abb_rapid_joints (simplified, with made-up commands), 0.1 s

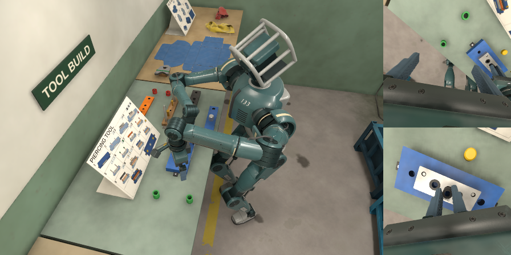R joints 80 19 -80 111 -112 97 84, 415 -8 85, 26 3 -97, 8 -100 -1, 19. L joints 134 40 -120 80 -58 97 -147, 493 268 296, 0 0 -100, 0 -100 0, 110. Torso joints 374. Base. Camera 599 821 1122, -19 -65 -74, -96 29 -2
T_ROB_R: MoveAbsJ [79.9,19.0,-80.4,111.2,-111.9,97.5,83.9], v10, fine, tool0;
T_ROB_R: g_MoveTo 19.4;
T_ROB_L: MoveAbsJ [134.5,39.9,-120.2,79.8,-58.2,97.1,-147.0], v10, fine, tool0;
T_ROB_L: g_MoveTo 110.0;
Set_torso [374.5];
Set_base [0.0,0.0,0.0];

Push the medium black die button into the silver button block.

T_ROB_R: MoveAbsJ [79.7,19.0,-80.6,111.2,-112.2,97.3,83.9], v10, fine, tool0;
T_ROB_R: g_MoveTo 0.3;
Set_base [0.0,0.2,0.0];
